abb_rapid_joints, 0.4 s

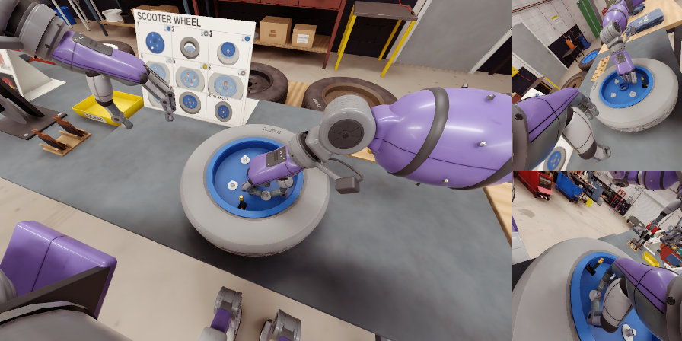R joints 117 29 -95 116 98 -50 -25, 361 63 56, 0 0 -100, -29 96 0, 8, tips 18 30 107, 18 63 108, 7 44 65, -10 43 58. L joints 152 99 -98 125 112 -75 -22, 373 317 197, 0 0 -100, -64 76 0, 60, tips 15 -9 124, 21 -85 125, 4 -84 125, -12 -85 122. Torso joints 342. Base. Head 19 55. Camera 179 24 411, 55 19 -81, 33 -94 0
T_ROB_R: MoveAbsJ [117.4,29.1,-95.2,116.4,97.7,-50.5,-24.9], vmax, fine, tool0;
T_ROB_R: g_MoveTo 8.2;
T_ROB_R: Set_thumb [17.8,30.3,106.7];
T_ROB_R: Set_index [18.1,62.5,108.0];
T_ROB_R: Set_middle [6.6,44.4,65.0];
T_ROB_R: Set_ring [-9.9,42.6,57.7];
T_ROB_L: MoveAbsJ [151.6,99.2,-98.1,124.8,112.2,-75.1,-21.8], vmax, fine, tool0;
T_ROB_L: g_MoveTo 60.1;
T_ROB_L: Set_thumb [15.2,-9.3,124.1];
T_ROB_L: Set_index [21.0,-84.5,125.0];
T_ROB_L: Set_middle [3.9,-84.4,125.2];
T_ROB_L: Set_ring [-12.5,-84.6,121.7];
Set_torso [342.1];
Set_base [0.0,0.0,0.0];
Set_head [19.1,54.5];

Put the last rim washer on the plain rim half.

T_ROB_R: g_MoveTo 7.0;
T_ROB_R: Set_thumb [17.5,30.2,106.7];
T_ROB_R: Set_index [18.0,62.5,107.8];
T_ROB_R: Set_middle [6.6,44.4,64.5];
T_ROB_R: Set_ring [-9.9,42.7,57.8];
T_ROB_L: g_MoveTo 60.2;
T_ROB_L: Set_thumb [15.2,-9.2,124.0];
T_ROB_L: Set_index [21.0,-84.7,125.0];
T_ROB_L: Set_middle [3.9,-84.5,125.2];
T_ROB_L: Set_ring [-12.5,-84.1,121.7];
Set_base [0.0,0.1,0.0];
